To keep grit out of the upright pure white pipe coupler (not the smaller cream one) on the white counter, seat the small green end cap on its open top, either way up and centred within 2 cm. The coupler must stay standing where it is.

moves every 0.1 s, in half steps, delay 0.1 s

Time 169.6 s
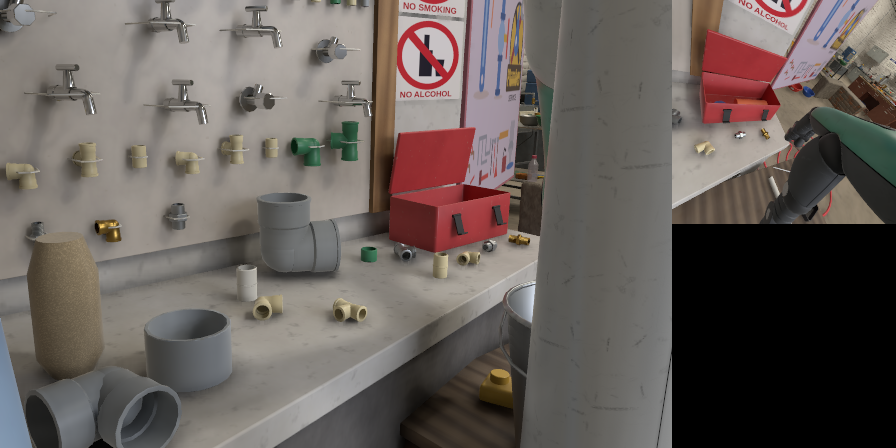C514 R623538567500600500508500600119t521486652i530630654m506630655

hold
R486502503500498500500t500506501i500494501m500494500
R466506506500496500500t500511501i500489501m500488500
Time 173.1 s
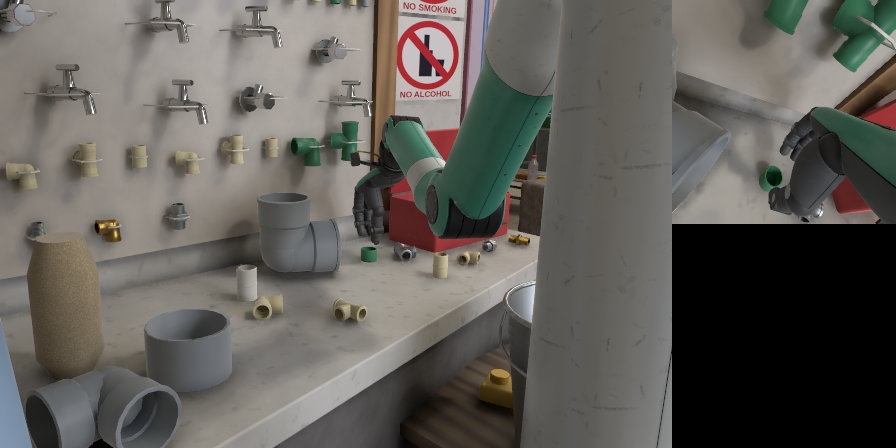C514 R524593594500600500472501596055t522520653i530595655m506596654

R500540500i500501500
R500528500
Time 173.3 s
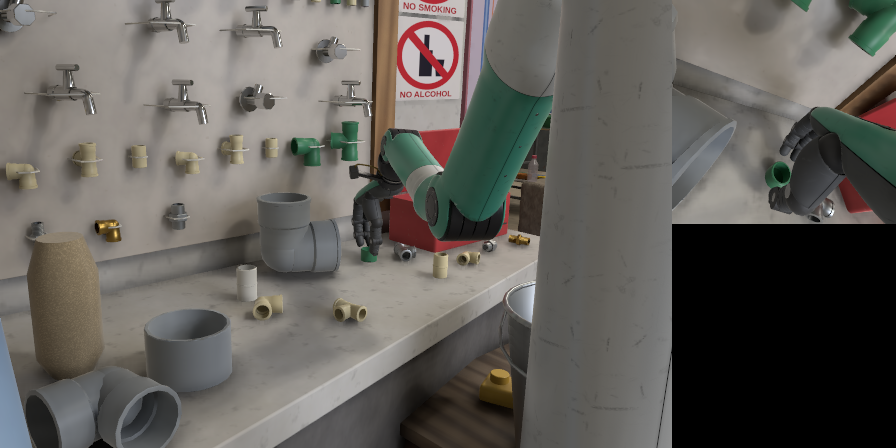C514 R524598594500600500472500596055t522520653i530595654m506596655

R500514500
R500504500
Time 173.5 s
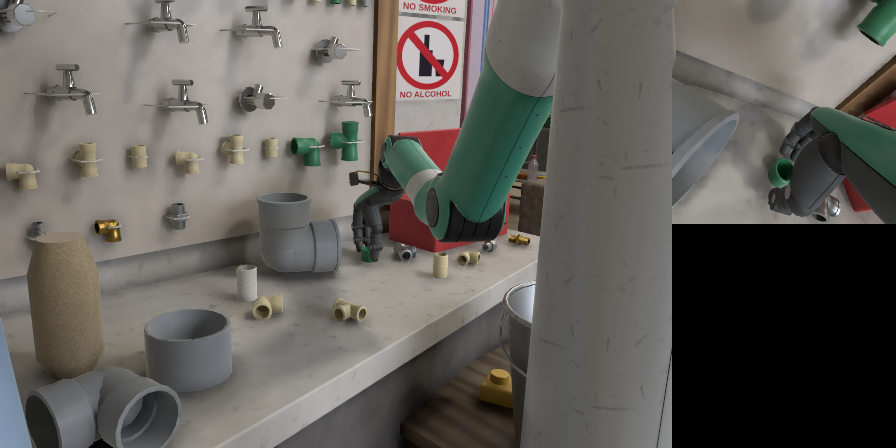C514 R524600594500600500472500596056t521520653i530596654m506596655

Rm500500499
hold
Rm500499500
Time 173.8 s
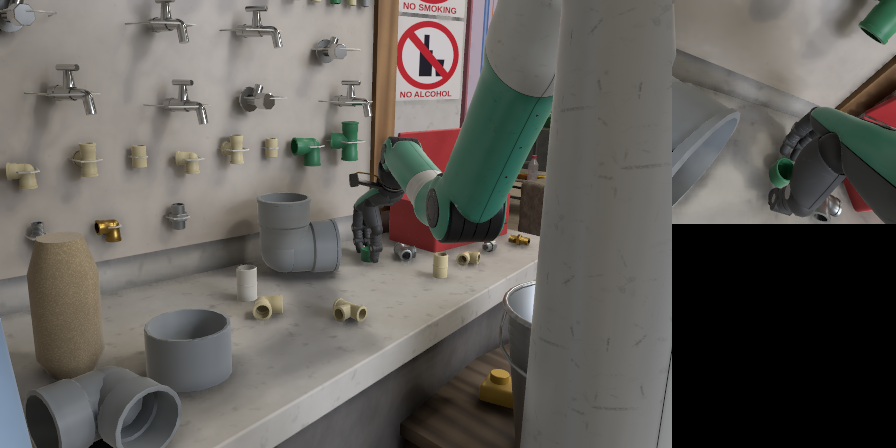C514 R524600594500600500472500596056t521520653i530596655m506596654

Rt500505500i500495500m500495500
hold
Ri500495500m500495500
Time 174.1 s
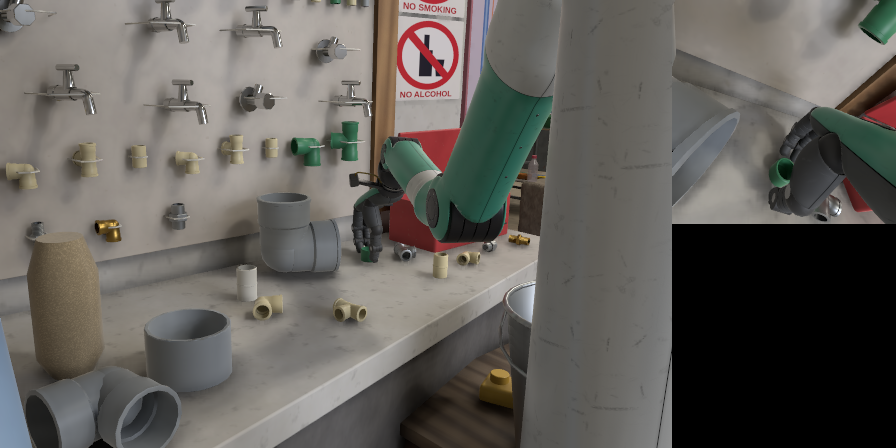C514 R524600594500600500472500596051t522522653i530593655m506593654

Rt500504500i500495500m500495500
Ri500495500m500495500
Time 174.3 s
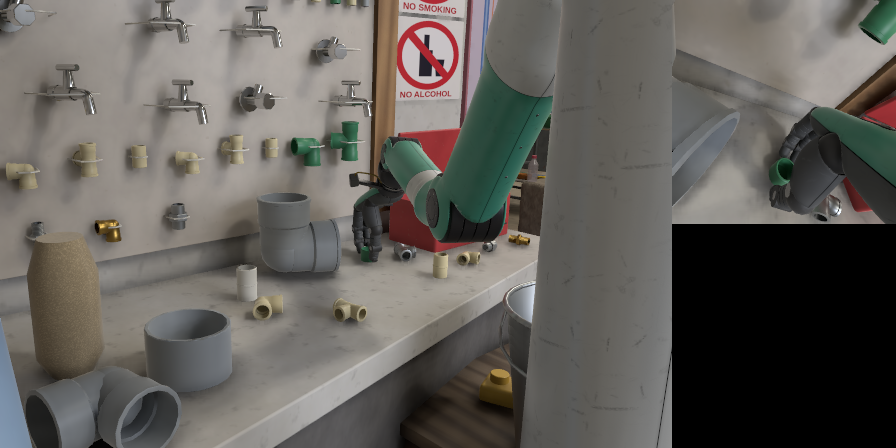C514 R524600594500600500472500596044t522525653i530590655m506590654

Rt500503500i500495500m500495500
Rt500504500i500495500m500495500
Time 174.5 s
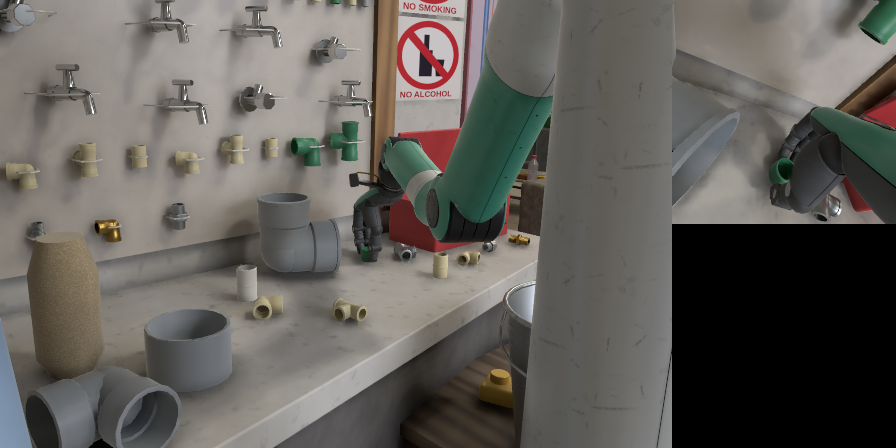C514 R524600594500600500472500596039t522527653i530586655m506586654

Ri500495500m500495500
Rt500504500i500495500m500495500
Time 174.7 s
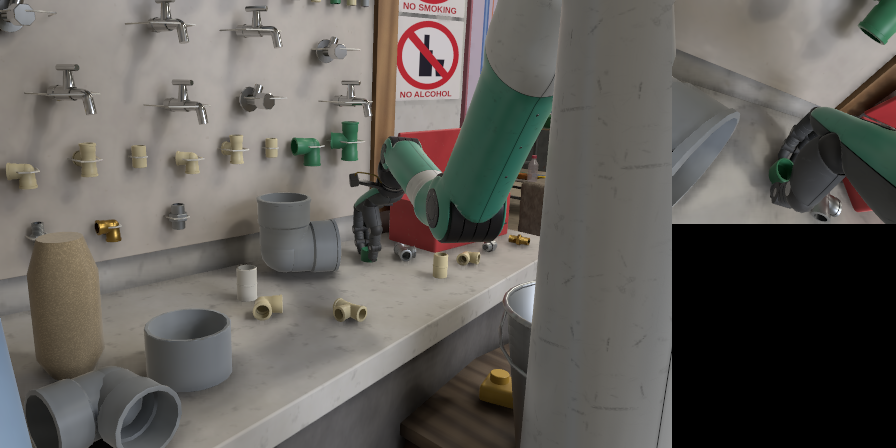C514 R524600594500600500472500596035t522528653i530584655m506584654

Rt500504500i500495500m500495500
Rt500499500i500501500m500495500
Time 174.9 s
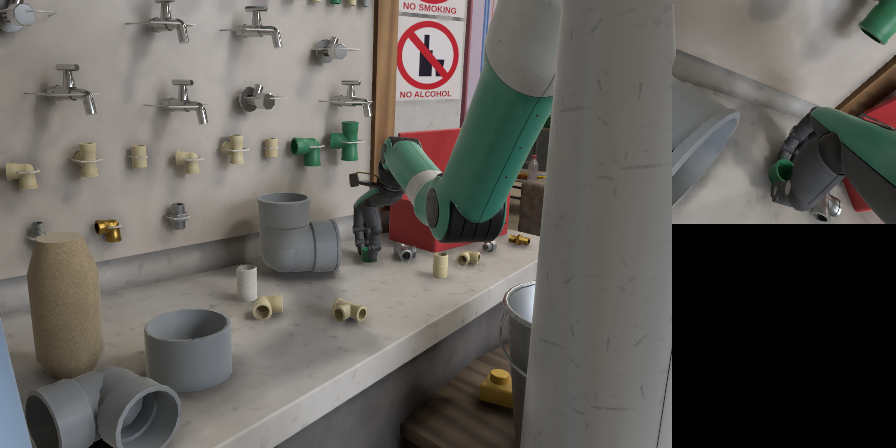C514 R524600594500600500472500596031t522530653i530582655m506580654

Ri500501500m500495500
Rt500505499i500496499m500500499
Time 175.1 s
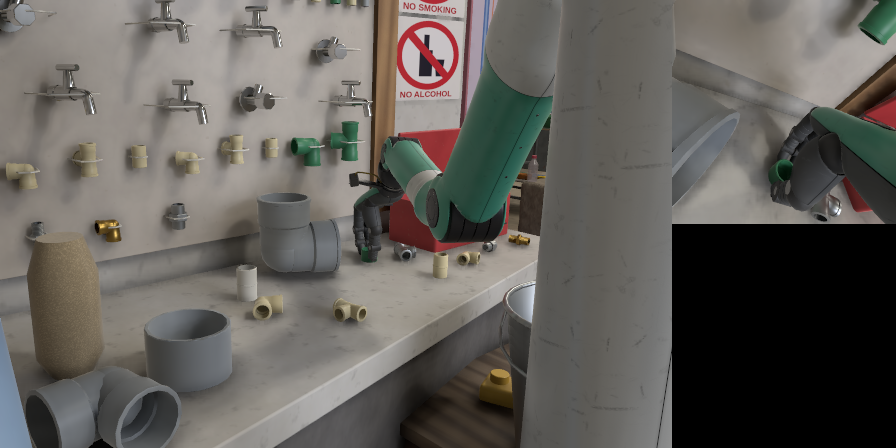C514 R524600594500600500472500596032t522528653i530582655m506578655

Rt500512498i500492498m500500499
Rt500511498
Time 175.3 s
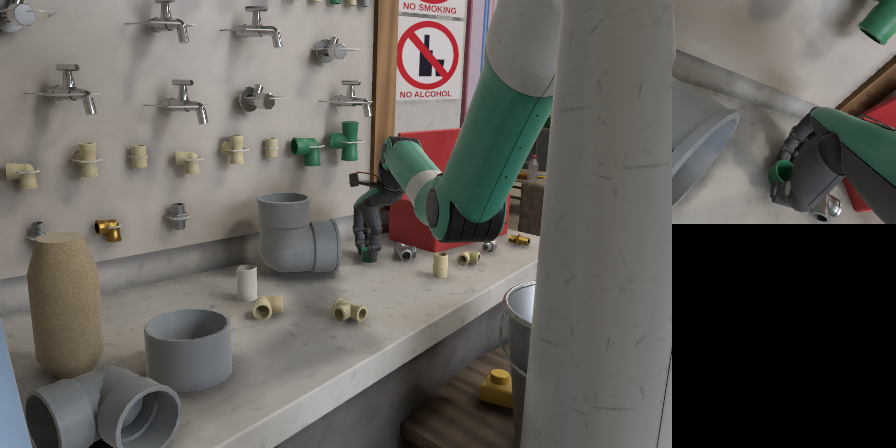C514 R524600594500600500472500596030t521530653i530581655m506579654

Rt501510498m500497499
R500486500t501511498i500493498
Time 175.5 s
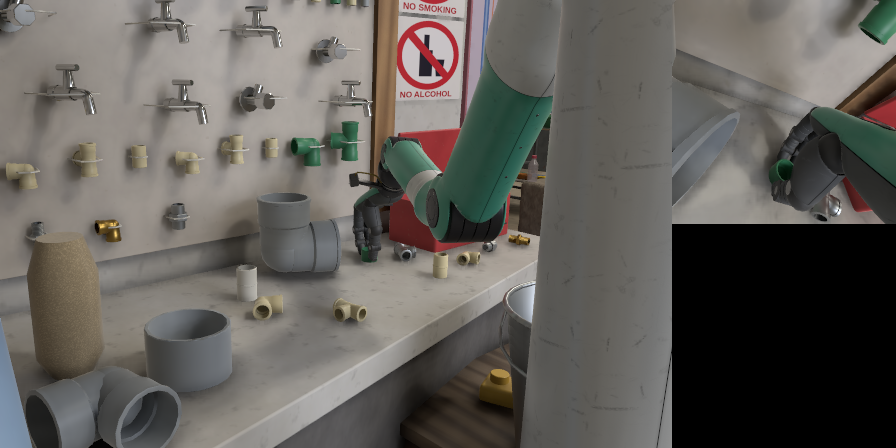C514 R524600594500600500472500596029t521531653i530581655m506579654

R500464500i500492498
R500436498500498500500t502511498
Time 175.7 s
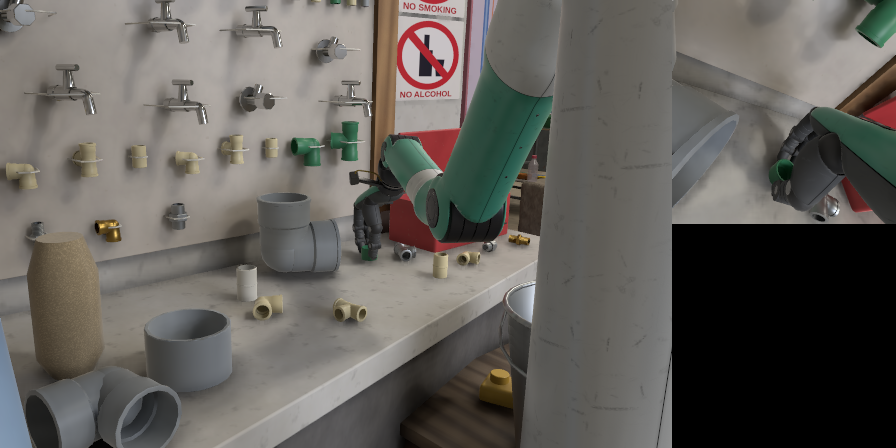C514 R524596594500600500472500596029t521531653i530581654m506579654

R500412496500494500500
R497402484498490500500t502512498m500497499
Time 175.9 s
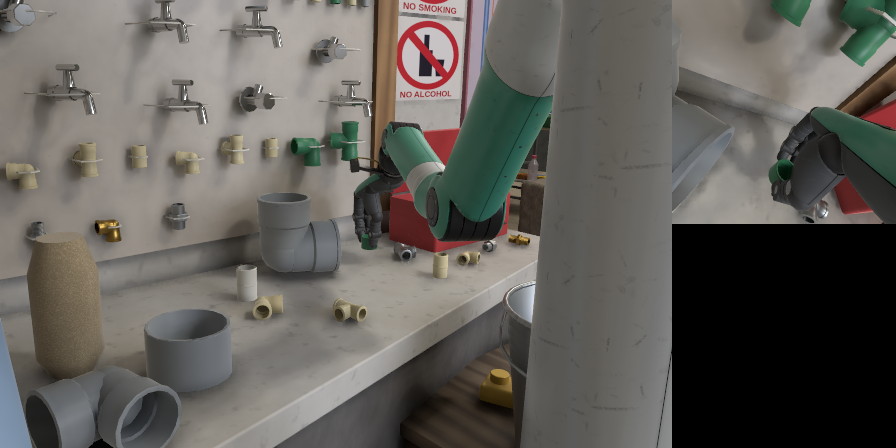C514 R524587593500600501470499595028t521531653i530581655m506579654

R492404468498488500500t502514497i499491498m500496499
R488416449498488500500i499490498
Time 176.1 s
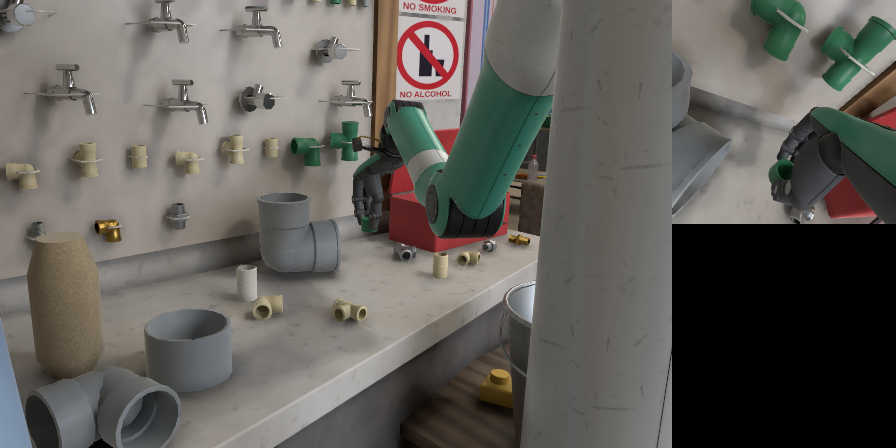C514 R523576590500600501466499594028t521531653i530581655m506579654

R485432431498488500500
R482454415498486500500i500489497
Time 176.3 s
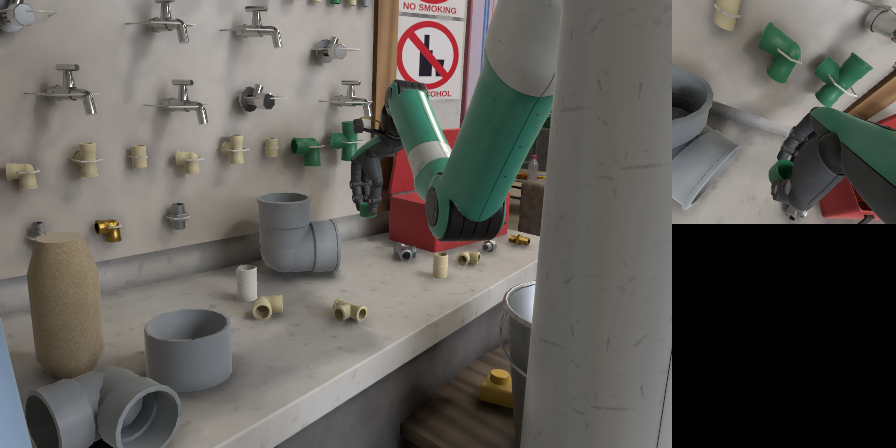C514 R522570585500600501463499593028t522531653i530581655m506578654

R479472405498486500500
R479486399498486498500
